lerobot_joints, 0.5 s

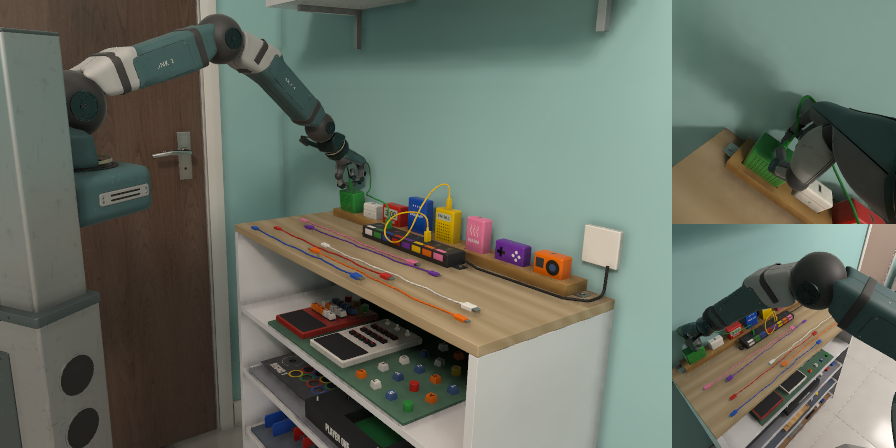R joints 18 63 66 4 15, 799 -210 85, 23 9 -97, 86 -49 16, 2, tips 20 35 106, 18 58 107, 7 45 62. Torso joints 712. Base. Camera -671 -816 376, 89 39 -24, 41 -91 1
{"j1.pos": 17.6, "j2.pos": 62.7, "j3.pos": 66.3, "j4.pos": 3.8, "j5.pos": 15.1, "grip.pos": 2, "thumb_x.pos": 20.1, "thumb_y.pos": 35.0, "thumb_z.pos": 106.2, "index_x.pos": 18.5, "index_y.pos": 58.0, "index_z.pos": 107.3, "middle_x.pos": 6.8, "middle_y.pos": 45.3, "middle_z.pos": 62.2, "t1.pos": 712.3, "forward.pos": 0.0, "left.pos": 0.0, "turn_left.pos": 0.0}

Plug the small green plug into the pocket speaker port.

{"j1.pos": 17.5, "j2.pos": 65.1, "j3.pos": 64.6, "j4.pos": 4.2, "j5.pos": 15.3, "grip.pos": 0, "thumb_x.pos": 21.2, "thumb_y.pos": 60.5, "thumb_z.pos": 87.8, "index_x.pos": 24.4, "index_y.pos": 32.2, "index_z.pos": 87.9, "middle_x.pos": 6.8, "middle_y.pos": 45.3, "middle_z.pos": 62.3, "t1.pos": 711.3, "forward.pos": 0.1, "left.pos": 0.0, "turn_left.pos": 0.0}
